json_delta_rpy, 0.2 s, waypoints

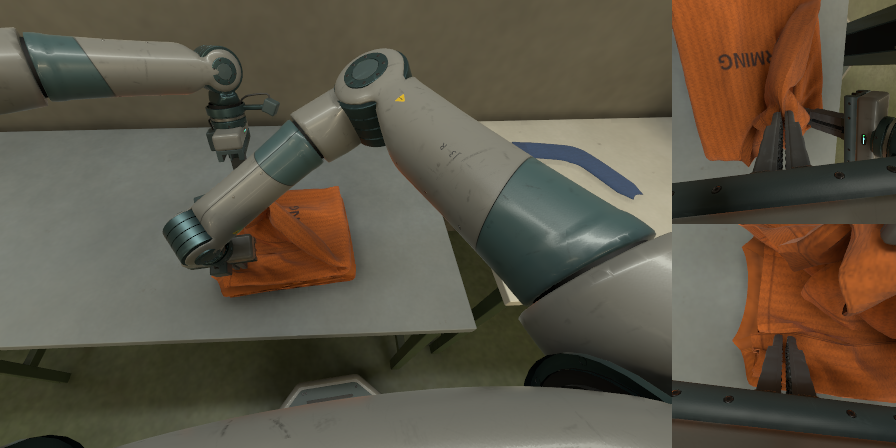R 473 174 858, 31 0 -95, 1 -100 0, 6. L 563 125 983, -34 0 -94, -94 -2 34, 5. Base. Head -8 55. Camera 128 -8 1484, 56 -8 -82, -14 -99 0

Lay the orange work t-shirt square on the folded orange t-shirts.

{"right": {"position": {"x": -9.0, "y": 1.3, "z": -3.0}, "rotation": {"roll": 0.1, "pitch": -0.1, "yaw": 0.7}, "grip": 0.06}, "left": {"position": {"x": 0.1, "y": -0.4, "z": 0.4}, "rotation": {"roll": 0.0, "pitch": 0.1, "yaw": 0.0}, "grip": 0.03}, "base": {"forward": 0.0, "left": 0.2, "turn_left": 0.0}, "head": {"pan": 0.4, "tilt": 0.0}}
